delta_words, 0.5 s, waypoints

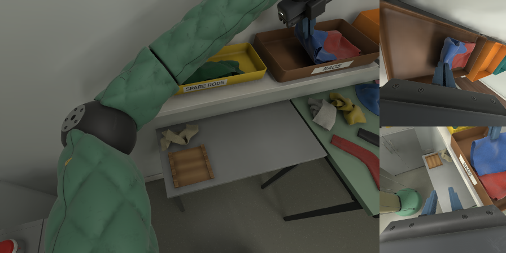R 476 290 300, -68 73 9, -4 -16 99, 29. L 313 286 474, 51 85 11, 83 -52 21, 3. Base. Camera 748, -2 85 52, 100 3 0

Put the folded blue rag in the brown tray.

R right 0 tipaway 0 L left 28 down 21 near 8 tipright 1 close 3 B501500500
